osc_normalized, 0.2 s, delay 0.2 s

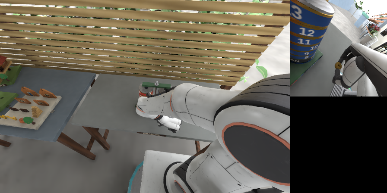R 351 58 58, 1 -4 -100, 16 -99 4, 14, tips 24 41 154, 25 89 156, 9 63 93, -14 60 83, -31 58 75. Base. Camera 16 166 736, 63 8 -77, 12 -99 0

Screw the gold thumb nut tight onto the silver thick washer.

[0.078, 0.050, 0.213, -0.009, 0.001, 0.215, 1.00, 0.005, 0.013, -0.005, 0.002, -0.014, -0.005, 0.000, 0.000, 0.000, 0.003, 0.005, -0.009, 0.000, 0.000, 0.000, 0.000, 0.000, 0.000]
